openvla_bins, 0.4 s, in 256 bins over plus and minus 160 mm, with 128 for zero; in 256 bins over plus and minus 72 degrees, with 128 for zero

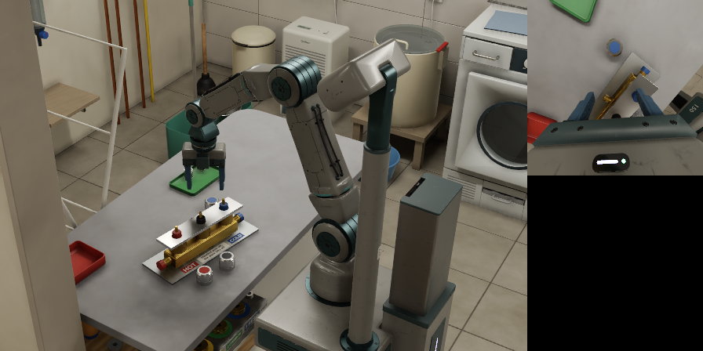R -157 24 2226, 0 84 54, 100 2 -3, 76. Base. Camera 1387, 0 -84 -55

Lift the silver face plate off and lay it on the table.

122 159 78 129 175 158 176 128 128 128
